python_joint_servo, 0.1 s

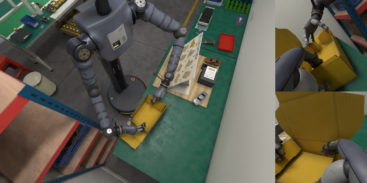R joints 7 15 19 80 78 -82 -25, 479 -235 879, -14 79 -60, 95 27 13, 93, tips 30 -10 123, 21 98 125, 5 98 125, -8 105 121, -25 80 111. L joints 59 32 -102 88 -44 12 97, 456 -28 849, 10 -38 -92, -14 91 -39, 28, tips 15 -25 123, 23 -68 125, 6 -69 124, -10 -44 56, -22 -41 52. Torso joints 791. Base. Camera 648 -332 1815, -32 26 -91, 72 69 -6
right.servo_j([0.120, 0.256, 0.326, 1.397, 1.355, -1.431, -0.435])
right.gripper.move(0.093)
right.move_thumb(0.030, -0.010, 0.123)
right.move_index(0.021, 0.098, 0.125)
right.move_middle(0.005, 0.098, 0.125)
right.move_ring(-0.008, 0.105, 0.121)
right.move_little(-0.025, 0.080, 0.111)
left.servo_j([1.030, 0.554, -1.786, 1.533, -0.770, 0.208, 1.696])
left.gripper.move(0.028)
left.move_thumb(0.015, -0.025, 0.123)
left.move_index(0.023, -0.068, 0.125)
left.move_middle(0.006, -0.069, 0.124)
left.move_ring(-0.010, -0.044, 0.056)
left.move_little(-0.022, -0.041, 0.052)
torso.move(0.791)
base.move(0.000, 0.000, 0.000)

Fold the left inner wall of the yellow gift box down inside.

right.servo_j([0.134, 0.257, 0.319, 1.362, 1.345, -1.428, -0.430])
right.gripper.move(0.092)
right.move_thumb(0.027, -0.010, 0.124)
right.move_middle(0.004, 0.098, 0.125)
right.move_ring(-0.013, 0.103, 0.121)
right.move_little(-0.024, 0.079, 0.111)
left.servo_j([0.996, 0.521, -1.764, 1.462, -0.758, 0.256, 1.685])
left.move_thumb(0.015, -0.026, 0.123)
left.move_index(0.023, -0.067, 0.125)
left.move_ring(-0.010, -0.043, 0.058)
left.move_little(-0.022, -0.041, 0.053)
torso.move(0.790)
